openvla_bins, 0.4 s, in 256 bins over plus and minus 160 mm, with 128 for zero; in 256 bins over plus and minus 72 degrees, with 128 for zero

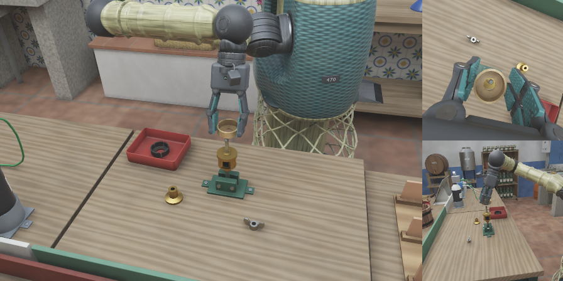R 38 -34 912, -5 95 30, -97 -12 22, 54. Camera 754, -4 -79 -62

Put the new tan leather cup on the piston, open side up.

126 128 129 128 129 128 115
